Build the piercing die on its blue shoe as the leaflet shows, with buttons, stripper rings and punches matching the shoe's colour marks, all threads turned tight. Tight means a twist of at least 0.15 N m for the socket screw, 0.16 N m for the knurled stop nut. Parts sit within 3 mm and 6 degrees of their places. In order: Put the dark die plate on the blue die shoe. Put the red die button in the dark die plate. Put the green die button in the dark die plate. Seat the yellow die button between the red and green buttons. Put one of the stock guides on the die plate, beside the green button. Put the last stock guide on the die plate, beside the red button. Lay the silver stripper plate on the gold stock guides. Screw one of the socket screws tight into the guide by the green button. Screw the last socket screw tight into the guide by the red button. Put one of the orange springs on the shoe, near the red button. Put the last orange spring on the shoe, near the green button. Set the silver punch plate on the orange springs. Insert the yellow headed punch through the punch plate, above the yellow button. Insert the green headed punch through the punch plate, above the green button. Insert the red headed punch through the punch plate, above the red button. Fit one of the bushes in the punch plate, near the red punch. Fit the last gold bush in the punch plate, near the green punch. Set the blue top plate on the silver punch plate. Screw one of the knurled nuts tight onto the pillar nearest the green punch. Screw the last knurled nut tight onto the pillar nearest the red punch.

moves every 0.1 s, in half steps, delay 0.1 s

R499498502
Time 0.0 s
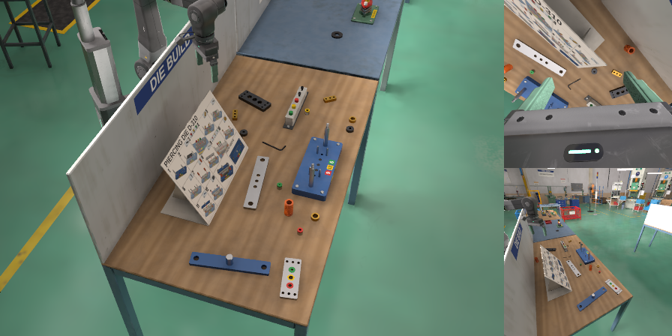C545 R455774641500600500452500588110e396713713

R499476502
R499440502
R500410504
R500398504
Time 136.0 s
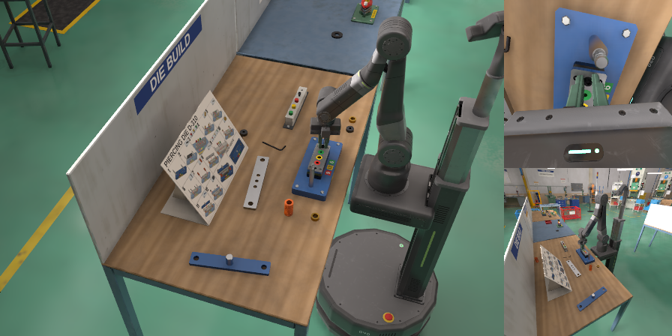C545 R562852625500600501597500474012e602714597

R498500496499604502500
R498500496499604502500
R497500498499604502500
R497500498499604502500
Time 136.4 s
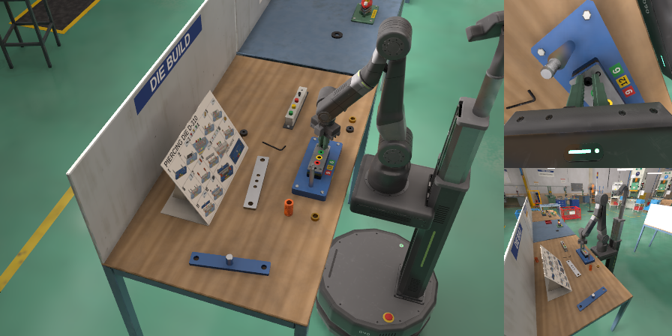C545 R562852625500600500551500414012e602714597

R497500498499604502500
R498500499499604502500
R501500498500604500500
R501500498500604500500
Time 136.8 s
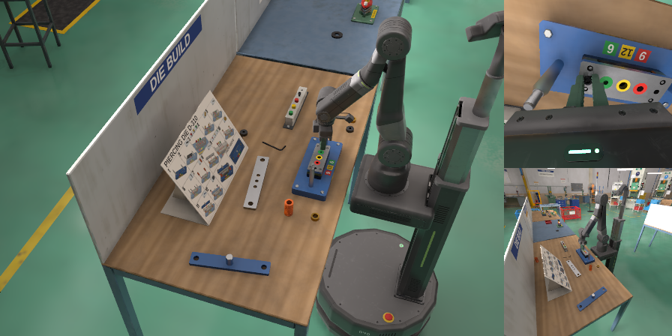C545 R562852625499600500486500401012e602714597

R499500497499602502500
R499500497499602502500
R499500497500596500500
R499500497500562500500
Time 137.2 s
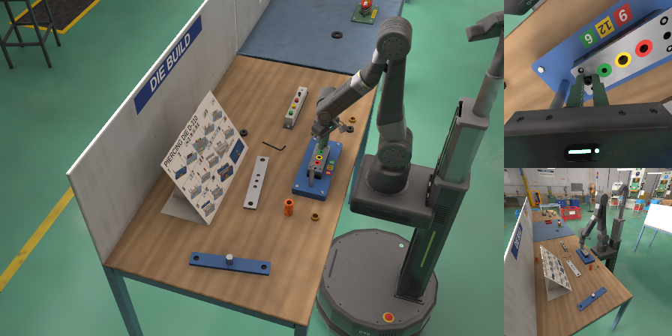C545 R562852625499600501421500438012e602714597

hold
hold
hold
R498500499499500502512
hold
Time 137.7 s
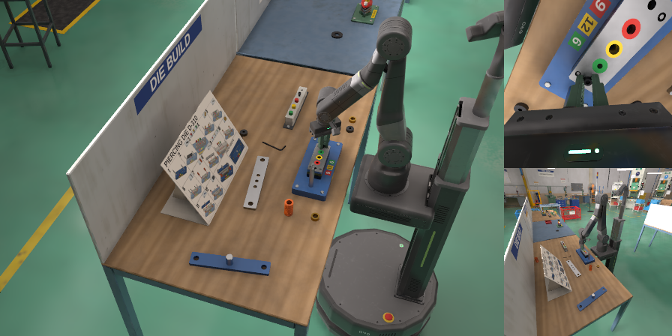C545 R562852625500600501408500462012e602714597

hold
hold
hold
hold
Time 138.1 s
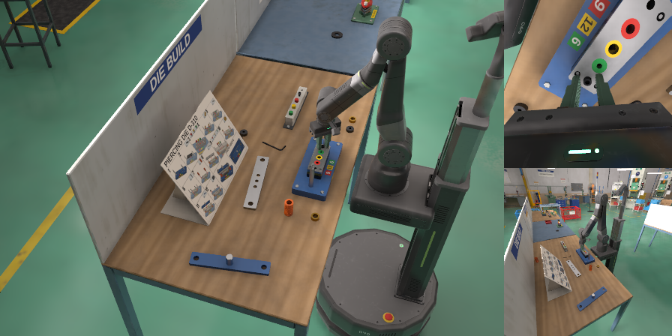C545 R562852625499600500408500462024e602714597

R500490500
R500472500
R500448504500498500505
R500426512500496500500
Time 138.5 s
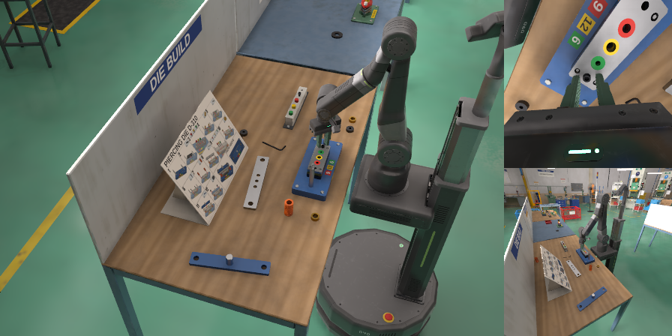C545 R562848625499600500408499462024e605713596

R497418526500488500500
R493426544500480500500
R490450563501472498500
R486482577501468498500
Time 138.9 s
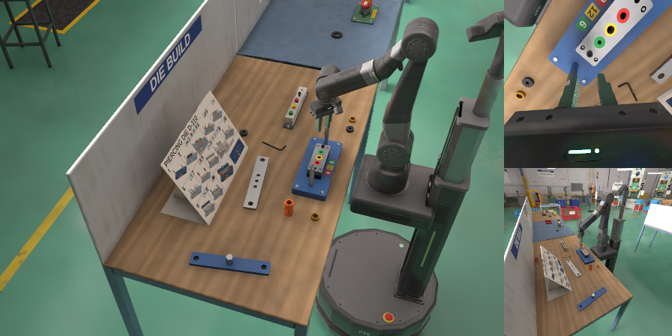C545 R561831632499600500413499451029e619712593

R485508583501464498500
R487518584501464498500
R486522582500464500500
R486522582502464501500
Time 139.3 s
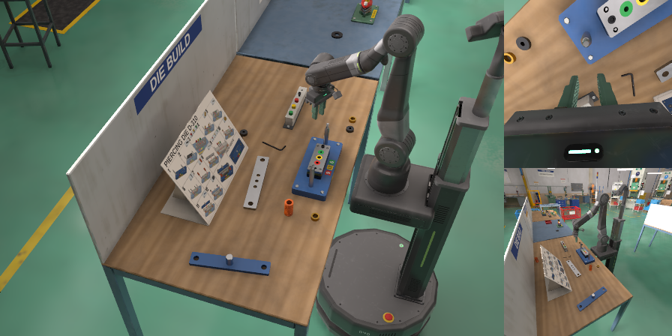C545 R558832650500600500429500430029e609713599

R488522583502464501500
R488522583503464499500
R486522582503464499500
R486522582500464500500
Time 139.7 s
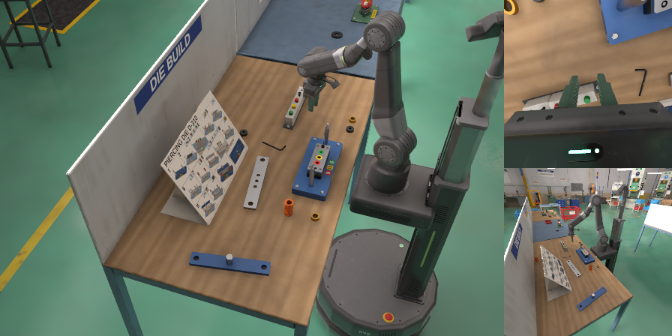C545 R555837669500600500450500413029e597716611

R488520583500464500500
R488520583502464501500
R487520580502464501500
R487520580503464499500
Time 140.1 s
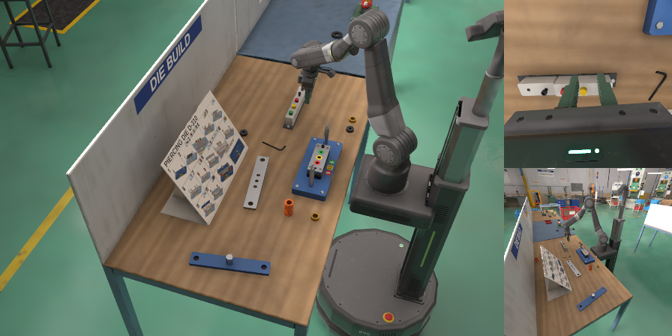C545 R552842687499600499476499403029e588722625

R487520580503464499500
R487520580502464501500
R487522575502466501500
R490522566502470501500
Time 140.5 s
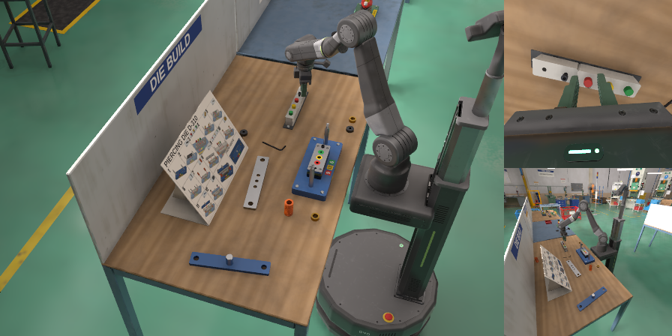C545 R548847705499600500503500400029e582730638

R494522547500478500500
R496522528502488501500
R498518512502494501500
hold
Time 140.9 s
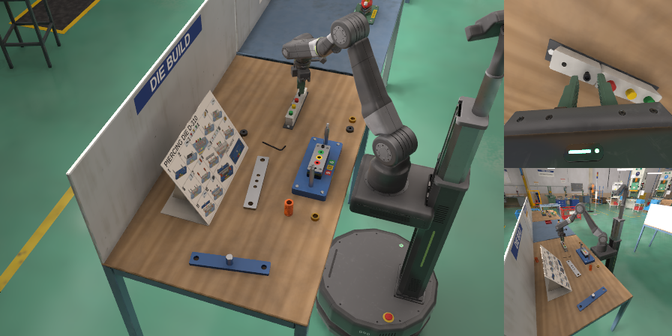C545 R547853715499600500517500402029e578737647

R501500498
hold
hold
R499508497
R498518496
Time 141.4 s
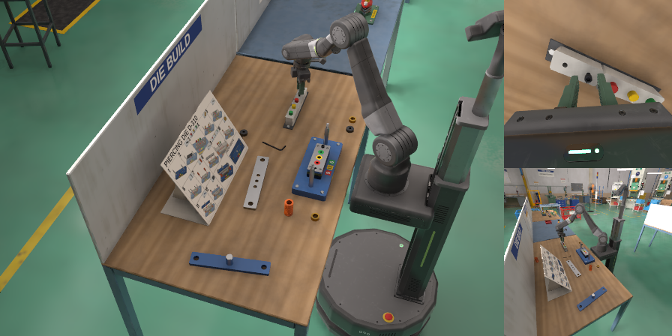C545 R547854715499600500518500402029e578738648

R498518496
R498512496
hold
hold
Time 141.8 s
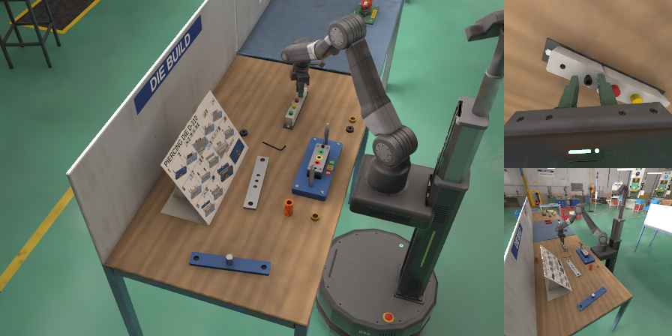C545 R546857715499600500518500402029e577740649

R501498498
hold
R501498498500500500471
hold
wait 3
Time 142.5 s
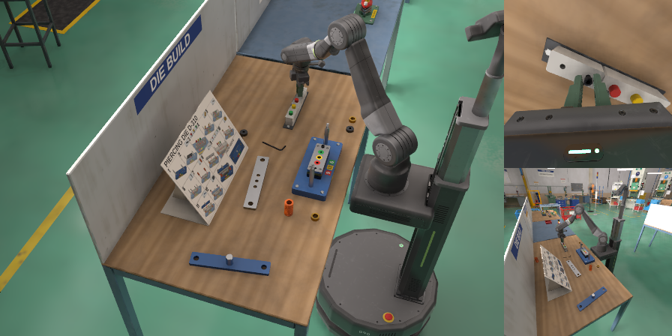C545 R546857715499600500518500402013e576740649

hold
R501496498
R501480498
R502460497
R502442497
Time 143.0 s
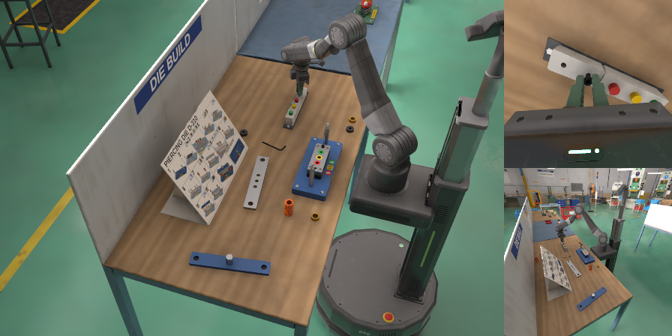C545 R546853715499600500518500402012e578738648

R501434494500498500500
R502442471500490500500
R505456443501480498500
R504474420501472498500
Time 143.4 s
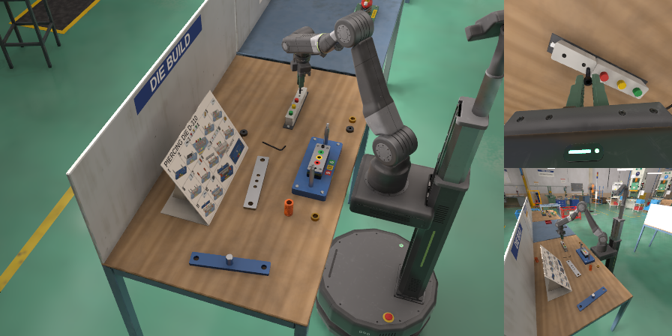C545 R546841709500600500525501403012e582731639

R506488409500466500500
R506494404500464500500
R506494404500464500500
R506494404500464500500
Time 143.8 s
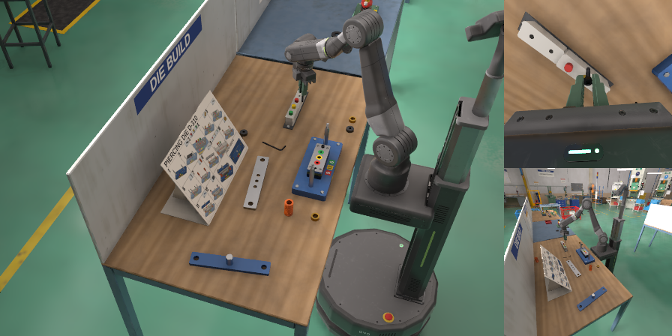C545 R547840689500600501550501413012e586724626

R506496404498464499500
R506496404498464499500
R506496404499466502500
R506494404499466502500
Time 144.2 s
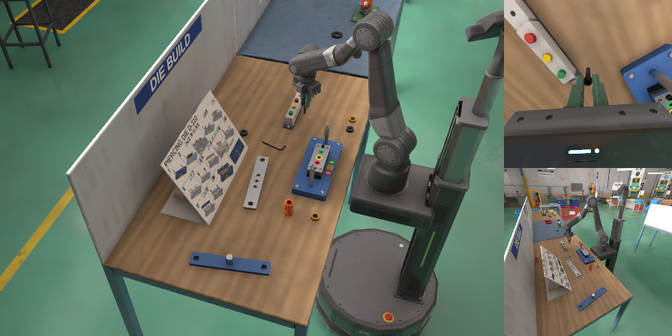C545 R548839671500600501569501428012e590720617

R506494404500464500500
R505496406500464500500
R505496406498464499500
R505496406498464499500
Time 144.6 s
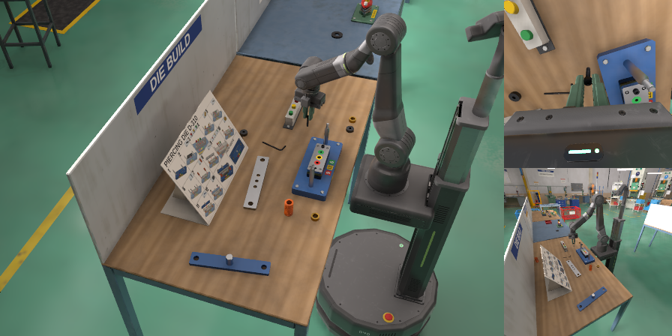C545 R549838647500600501588501452012e599715603

R505496406500464500500
R505496406499466502500
R505496406497466501500
R505496406498464499500
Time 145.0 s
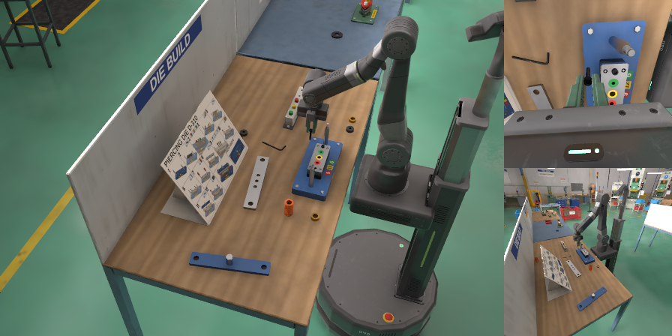C545 R550837629499600501597501474012e606713597

R505496406500464500500
R505496406500464500500
R504496408498466499500
R502500419497470501500
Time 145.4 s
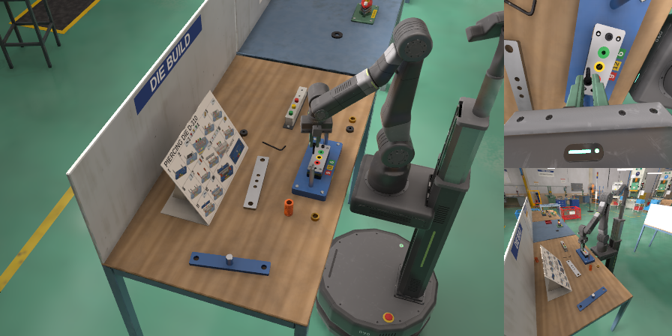C545 R551837606500600501600500504012e615712592

R502506435497476501500
R501512457498484499500
R499518477498492499500
hold
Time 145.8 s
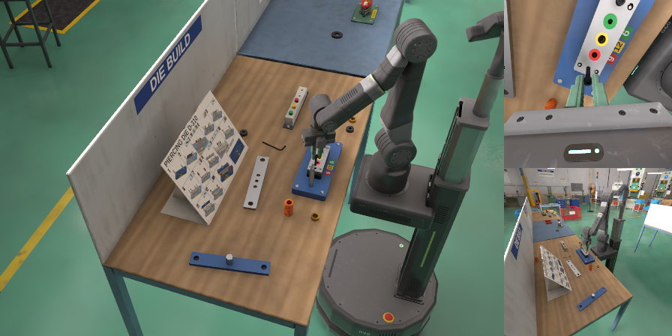C545 R552839596500600501599500517012e616712591

R501504498
hold
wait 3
R499500502
R498502503
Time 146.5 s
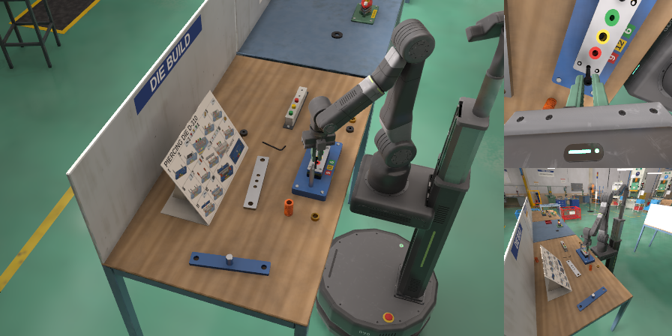C545 R552840596500600500598500517012e614712591

hold
hold
hold
hold
hold
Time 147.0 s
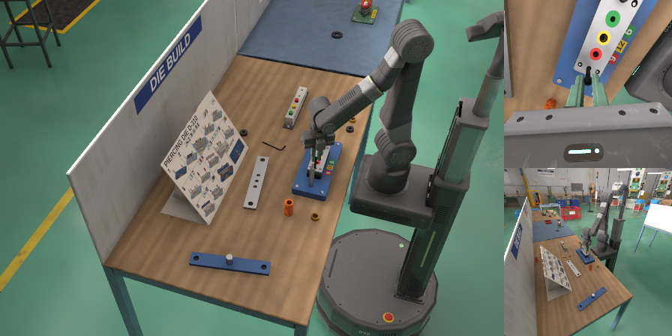C545 R552840596500600500598500517012e613712591

R502504501
R502510501
R500520500
R500526500
R500530500
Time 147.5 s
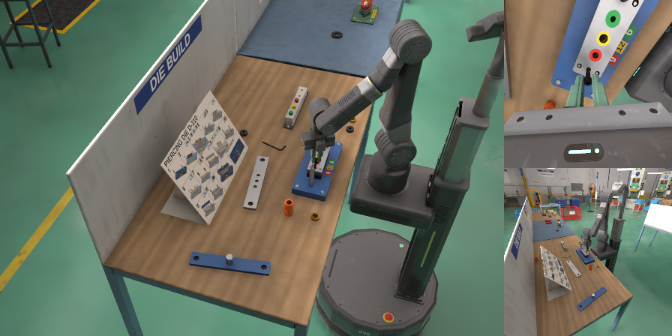C545 R552843596500600500598500517012e611713590

R500530500
R500526500
R500518500
R502512501
